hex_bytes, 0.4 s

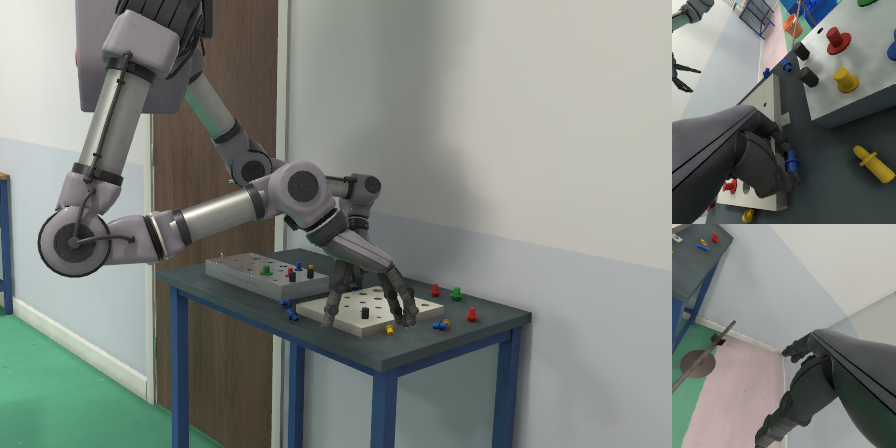R 55 342 1076, 5 98 -18, 96 1 28, 96, tips 15 -12 123, 26 105 124, 5 106 125, -16 106 122, -40 102 103. L 61 485 1778, 29 96 -2, 39 -9 92, 17, tips 15 -23 125, 22 -67 126, 5 -43 74, -11 -40 66, -27 -38 59. Base. Camera 500, 1 18 98, 100 -3 0

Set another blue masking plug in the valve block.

8008008008008008000008008008008008008008008008008008008008008008007E68497547DC80D77EFF580379F7EB7F28527E98007FF7C18038067C98058097D1800800800
